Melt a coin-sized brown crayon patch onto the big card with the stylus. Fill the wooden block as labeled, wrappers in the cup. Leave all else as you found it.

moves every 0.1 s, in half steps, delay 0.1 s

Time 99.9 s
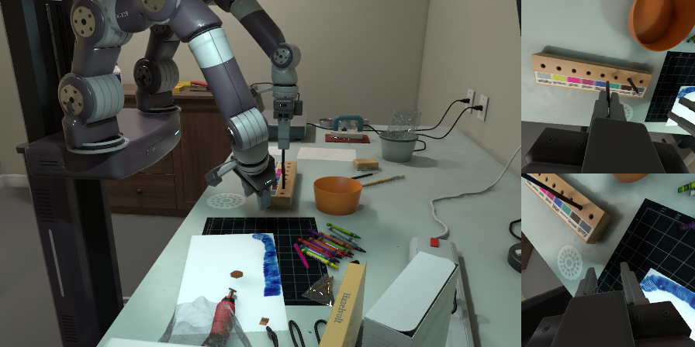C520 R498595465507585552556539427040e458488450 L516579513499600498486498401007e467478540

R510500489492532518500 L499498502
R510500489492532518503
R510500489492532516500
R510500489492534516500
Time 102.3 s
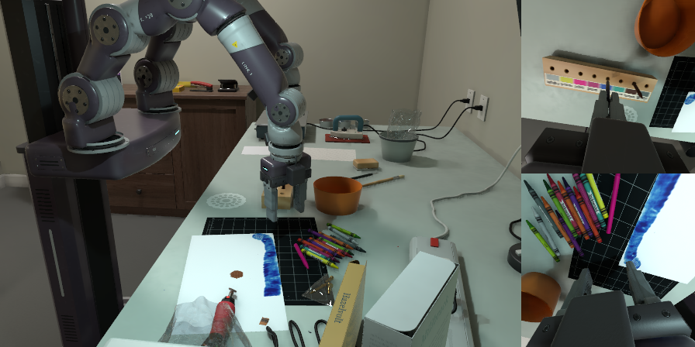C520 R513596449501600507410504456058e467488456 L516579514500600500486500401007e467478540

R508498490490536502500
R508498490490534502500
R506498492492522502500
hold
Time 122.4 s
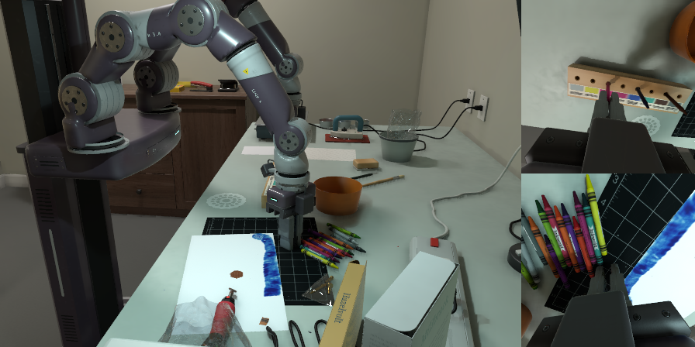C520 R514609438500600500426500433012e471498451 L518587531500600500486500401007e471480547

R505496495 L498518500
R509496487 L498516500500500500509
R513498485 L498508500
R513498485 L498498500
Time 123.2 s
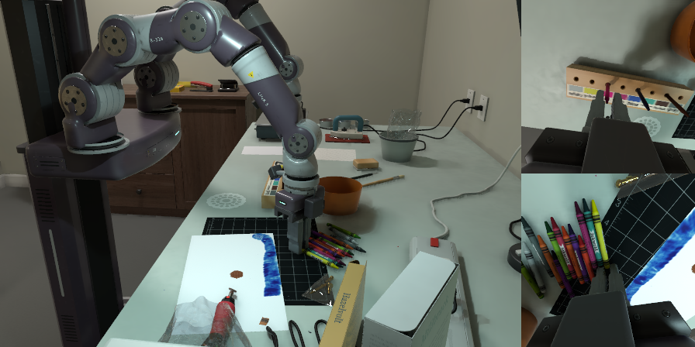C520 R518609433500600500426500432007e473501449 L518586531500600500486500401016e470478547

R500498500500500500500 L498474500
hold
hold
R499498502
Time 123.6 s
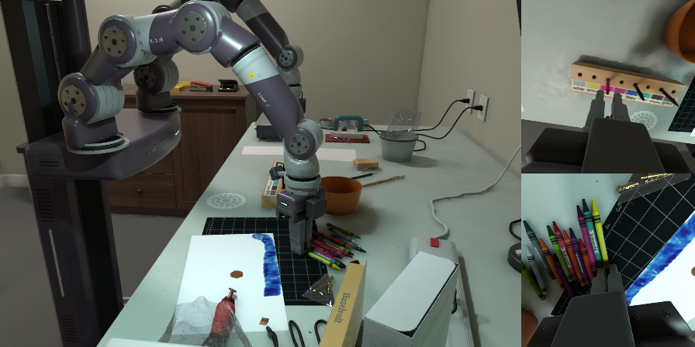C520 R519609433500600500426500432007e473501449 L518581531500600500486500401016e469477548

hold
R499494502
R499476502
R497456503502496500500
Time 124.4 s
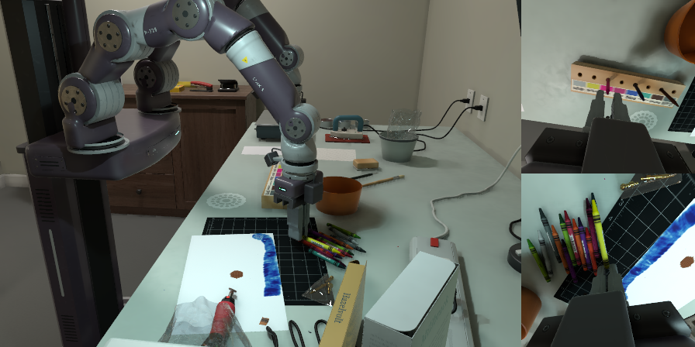C520 R516600436501600504435504424007e468494450 L518581531500600500486500401016e469477548

R476492530514464497500
R476492530513464495500
R476494528513464493500
R474494529513466493500
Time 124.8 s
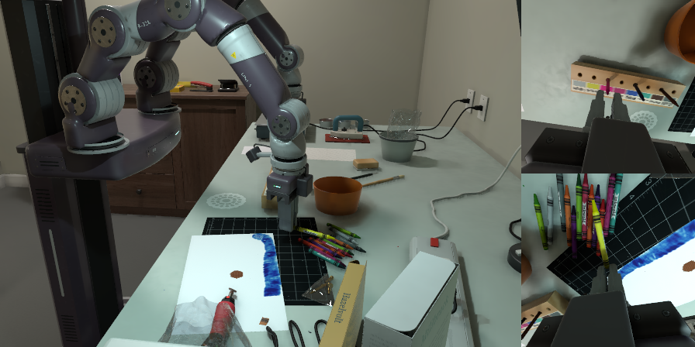C520 R512599441502599512454512412007e466491450 L518582531500600500486500401016e469477548

R474492529511466493500
R476492530510464491500
R478492530512464489500
R476494528512466489500
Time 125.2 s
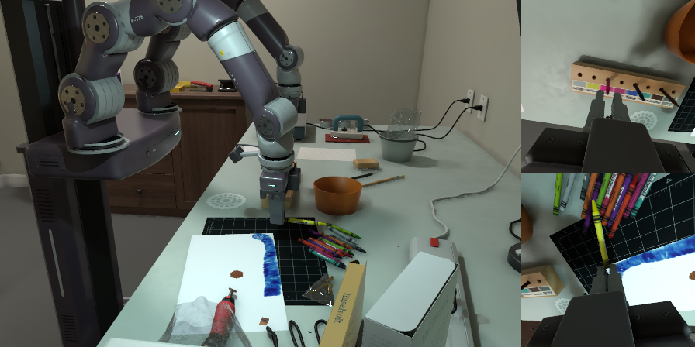C520 R507598448504597522484522404007e462488451 L518581531500600500486500401016e469477548

R478492528512466489500 L498496500
R480492529512466489500
R480492529511466487500
R480492529511468485500
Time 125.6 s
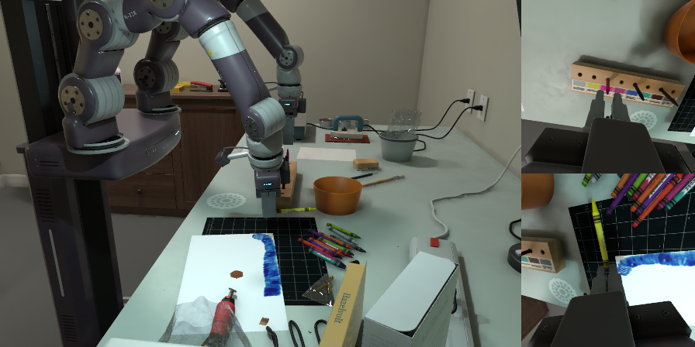C520 R503597453505595530507530405007e460487451 L518581531500600500486500401016e469477548

R482492529511468485500
R484492528511466485500
R484492528511466485500
R484492528511468485500 L496498499498500499503
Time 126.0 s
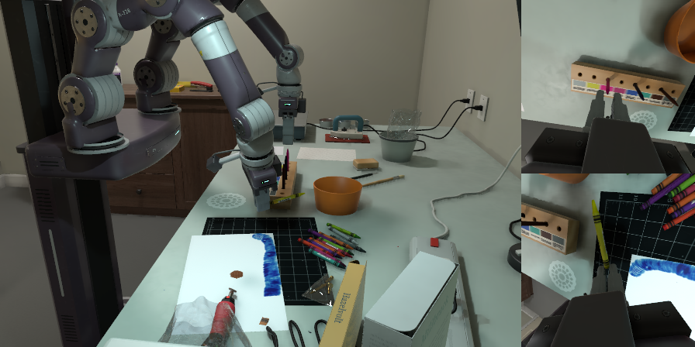C520 R499596461507591540537535414007e457486452 L518581531500600500486500401016e469477548

R486492526510470483500 L482488486484500502500
R486492526510468483500 L468478469470500505503
R488492528510468483500 L460472462464500504500
R490492527510468481500 L458470463464500504503
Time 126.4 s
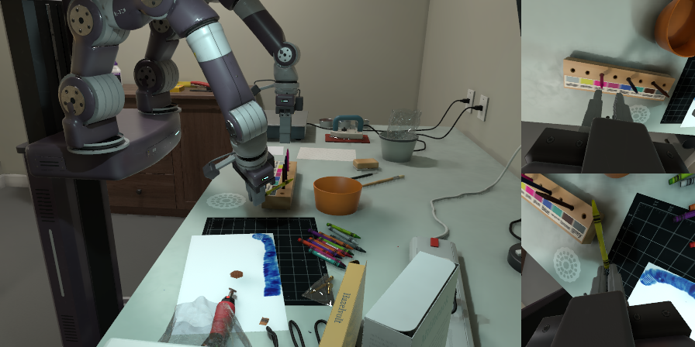C520 R496594465508588547558535426007e456486452 L515579527498599489486489402022e466475550

R490492527510470481500 L460470462462500505500
R490490527510470481500 L460470462463500507500
R492492527509470479500e500500500 L460468462463500507500
R492492527509472477500e504498499 L460468462462500505505
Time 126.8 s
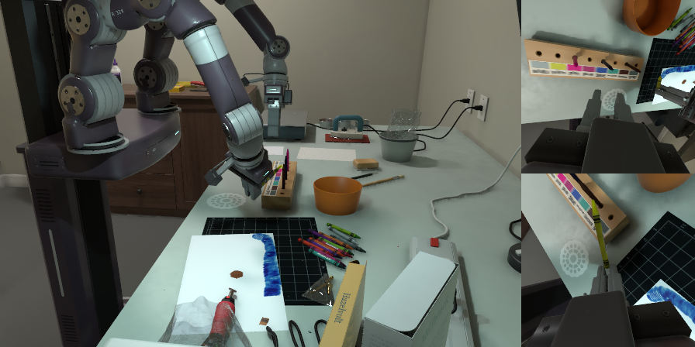C520 R494593472507582556580529447007e455487453 L506572518495592461488461409025e459470555

R492492527509472477500e498504500 L460466462462502505500e490496509
R490492527511472477500 L460466462462502505500e490494511
R492490527510472475500 L464474461466500504500e491502506
R492492525508474475500 L470488462470500505500
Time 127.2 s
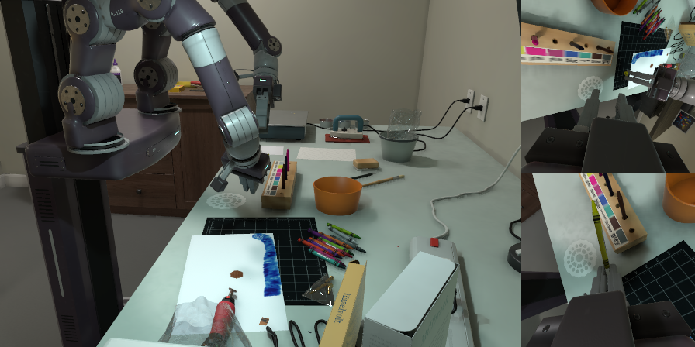C520 R493592477508578563592518465007e454488453 L499566511492580441489440421030e456469556

R492490525510474475500 L479510462481500505500
R493492524509476477500 L486526466490500502503
R495496514505486485500 L493522479
hold
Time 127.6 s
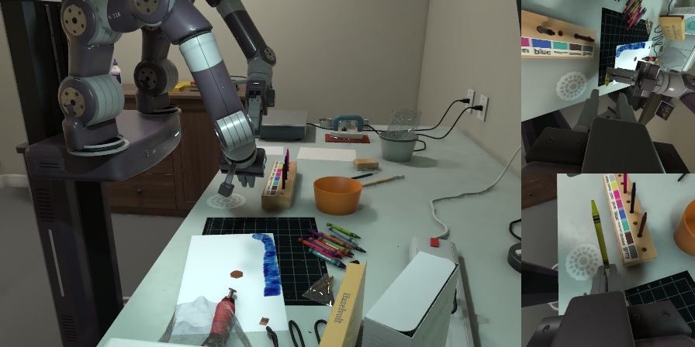C520 R492590482509572569599502484007e453489454 L494568503490571430490430430033e458472555

R496496501502500500500 L496500501
hold
hold
hold
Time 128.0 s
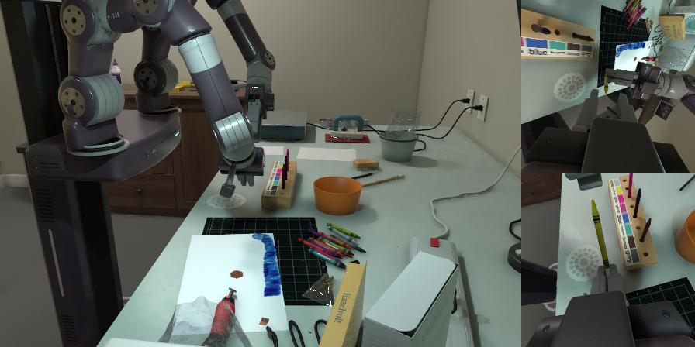C520 R491590483510570570599500486007e453490454 L494569502490571430491429430033e459472554

L496514484500500500494
L495532470500500500489
L494538465
L494534466
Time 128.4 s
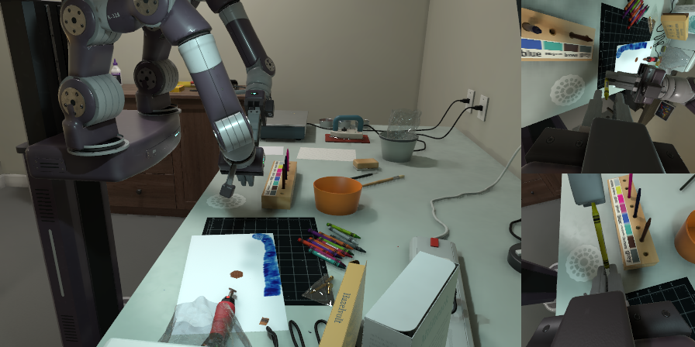C520 R491590483510570570599500486007e453490454 L493575497490571430491429430022e462476551

L495522481
R499498502
L498498500
L498498500500500498485
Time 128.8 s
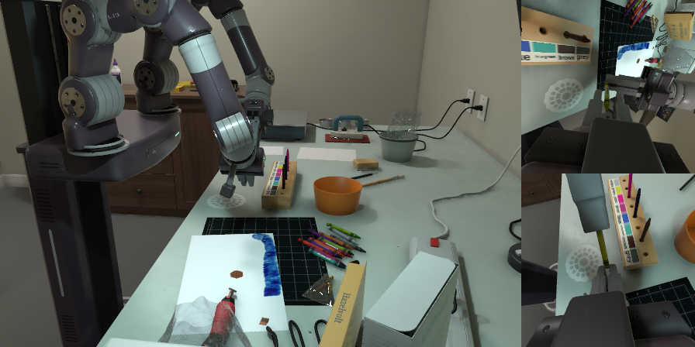C520 R491590483510570570599500486007e453490454 L493578495490571430491429430022e463478549

hold
hold
hold
L498496500
L499492504
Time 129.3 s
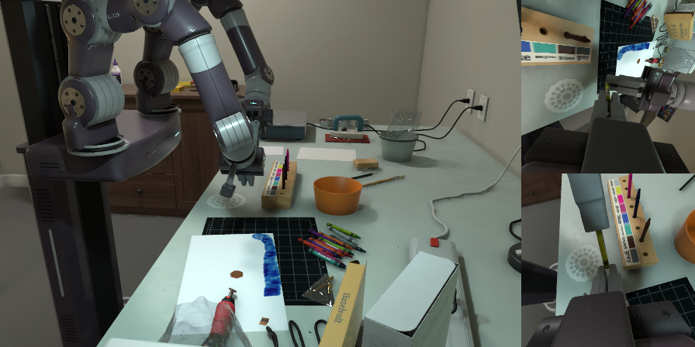C520 R491590483510570570599500486007e453490454 L493578495491571430490430430008e463478549

L500488508
L500488510
R498502500 L501486512
R499508494 L502480518
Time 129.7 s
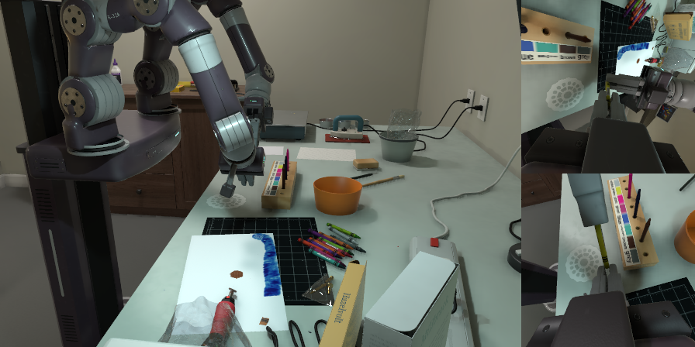C520 R491590483510570570599500486007e453490454 L493576496491571430490430430008e462476550

R497514486 L501474522
R494516485 L500472525
R496516482 L502472526
R496516482 L502474526
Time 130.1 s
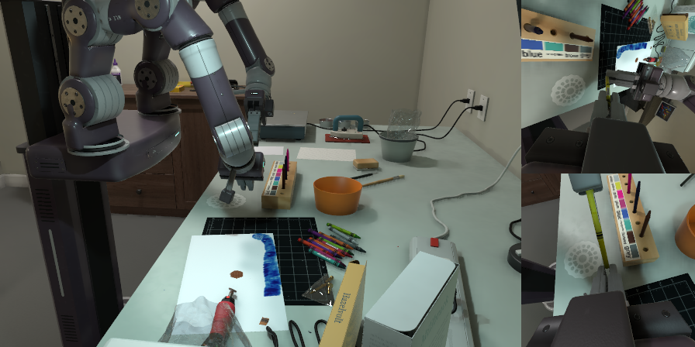C520 R491592481509570571599500486007e454492452 L494572500491571430490430430008e460474553

R497516486 L500476525
R498510492 L500480518
L507488511502500500500
R498498500 L537504493509496494500
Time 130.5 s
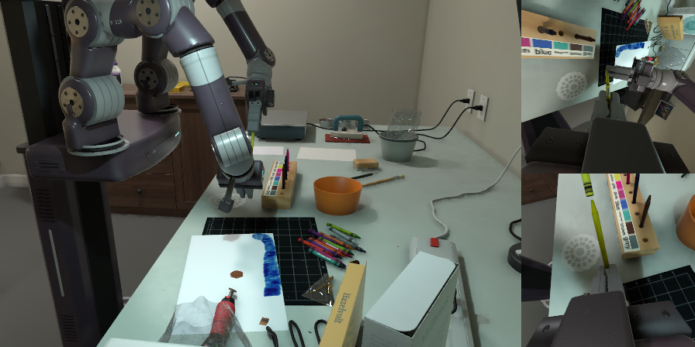C520 R491596478509570571599500486007e455494450 L494567505491571430490429430008e457471556

L573516476516490490500
L591520470520488487500
L595520469519488485500
L593520469519488483500
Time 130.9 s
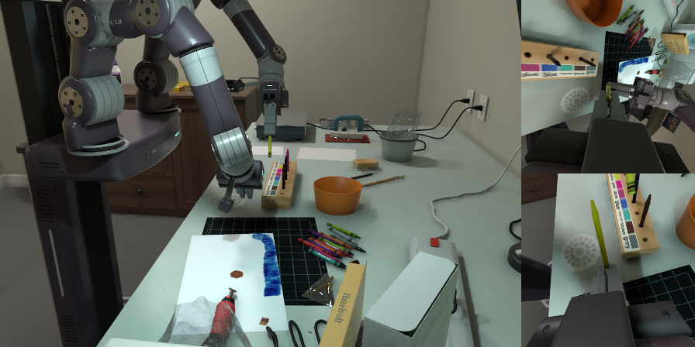C520 R491596477510570570599500486007e455494450 L508570501498578437490437423008e462474552

L593518469519488483500
L592518470519486483500
L593518469521486483500
L594518471521486483500
